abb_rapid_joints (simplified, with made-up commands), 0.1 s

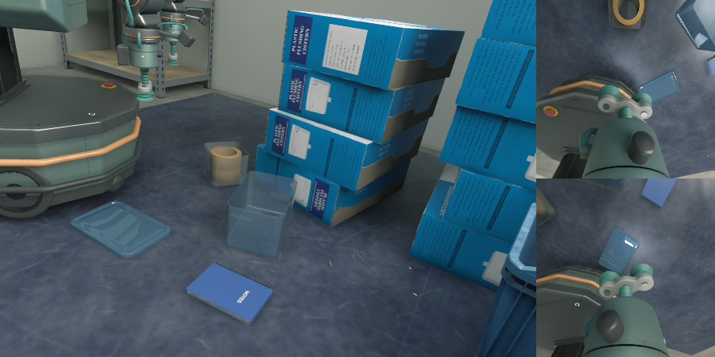R joints 142 9 -31 139 -13 -3 -28, 326 -387 378, 1 1 -100, -1 -100 -1, 40. L joints 116 -8 67 107 57 -17 25, 382 -68 390, 0 0 -100, 0 -100 0, 40. Torso joints 135. Camera 378 -1172 591, 25 86 -45, 97 -23 11
T_ROB_R: MoveAbsJ [141.5,8.7,-30.9,139.4,-13.1,-2.9,-28.2], v10, fine, tool0;
T_ROB_R: g_MoveTo 40.0;
T_ROB_L: MoveAbsJ [115.8,-8.2,67.2,107.1,57.3,-17.0,25.2], v10, fine, tool0;
T_ROB_L: g_MoveTo 40.0;
Set_torso [134.8];

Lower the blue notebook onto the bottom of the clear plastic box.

T_ROB_R: MoveAbsJ [135.8,13.1,-30.9,132.1,-13.5,-3.2,-27.9], v300, fine, tool0;
T_ROB_L: MoveAbsJ [115.8,-8.2,67.2,107.1,57.3,-17.1,25.1], v10, fine, tool0;
